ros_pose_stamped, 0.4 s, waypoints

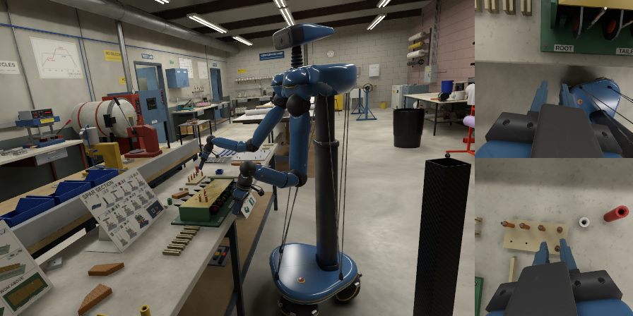R 676 -440 867, 47 -1 -88, -2 -100 0, 25. L 424 350 859, 31 -14 -94, -43 -90 0, 26. Base. Camera 400 1585 1434, 0 -97 -25, -100 3 -9
right_pose: {position: {x: 0.6763, y: -0.4401, z: 0.8667}, orientation: {x: 0.971, y: -0.009, z: 0.240, w: 0.002}}
right_gripper: {position: 0.0247}
left_pose: {position: {x: 0.4241, y: 0.3505, z: 0.8592}, orientation: {x: 0.961, y: -0.216, z: 0.169, w: 0.036}}
left_gripper: {position: 0.0261}
base: {forward: 0.0000, left: 0.0000, turn_left: 0.000}

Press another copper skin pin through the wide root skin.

right_pose: {position: {x: 0.6773, y: -0.4450, z: 0.8673}, orientation: {x: 0.970, y: -0.009, z: 0.241, w: 0.004}}
left_pose: {position: {x: 0.4238, y: 0.3509, z: 0.8590}, orientation: {x: 0.961, y: -0.216, z: 0.169, w: 0.037}}
